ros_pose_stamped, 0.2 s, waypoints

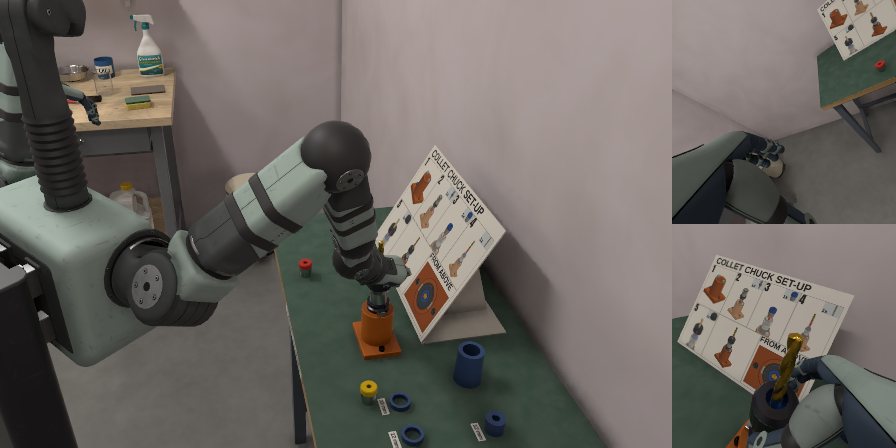R 508 -264 165, 31 47 -82, 83 -55 0, 57, tips 13 5 104, 20 74 105, 5 74 105, -9 34 55. L 303 419 373, 0 0 -100, -100 0 0, 81, tips 13 10 103, 18 -89 104, 3 -89 105, -11 -90 102. Base. Camera -332 -832 895, 67 54 -51, 63 -77 1
right_pose: {position: {x: 0.5084, y: -0.2637, z: 0.1653}, orientation: {x: -0.841, y: -0.451, z: -0.262, w: 0.141}}
right_gripper: {position: 0.0567}
right_thumb: {thumb_x: 0.0131, thumb_y: 0.0046, thumb_z: 0.1042}
right_index: {index_x: 0.0199, index_y: 0.0736, index_z: 0.1055}
right_middle: {middle_x: 0.0055, middle_y: 0.0741, middle_z: 0.1054}
right_ring: {ring_x: -0.0088, ring_y: 0.0339, ring_z: 0.0549}
left_pose: {position: {x: 0.3035, y: 0.4188, z: 0.3726}, orientation: {x: 0.707, y: -0.707, z: 0.000, w: 0.001}}
left_gripper: {position: 0.0806}
left_thumb: {thumb_x: 0.0126, thumb_y: 0.0103, thumb_z: 0.1033}
left_index: {index_x: 0.0178, index_y: -0.0890, index_z: 0.1043}
left_middle: {middle_x: 0.0033, middle_y: -0.0895, middle_z: 0.1053}
left_ring: {ring_x: -0.0106, ring_y: -0.0901, ring_z: 0.1021}
base: {forward: 0.0000, left: 0.0000, turn_left: 0.000}

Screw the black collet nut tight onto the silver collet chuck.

right_pose: {position: {x: 0.5107, y: -0.2643, z: 0.1647}, orientation: {x: -0.747, y: -0.593, z: -0.235, w: 0.190}}
right_gripper: {position: 0.0563}
right_thumb: {thumb_x: 0.0130, thumb_y: 0.0051, thumb_z: 0.1042}
right_index: {index_x: 0.0200, index_y: 0.0734, index_z: 0.1054}
right_middle: {middle_x: 0.0055, middle_y: 0.0747, middle_z: 0.1053}
right_ring: {ring_x: -0.0088, ring_y: 0.0339, ring_z: 0.0556}
left_pose: {position: {x: 0.3038, y: 0.4191, z: 0.3724}, orientation: {x: 0.707, y: -0.707, z: 0.000, w: 0.001}}
base: {forward: 0.0001, left: 0.0001, turn_left: 0.000}
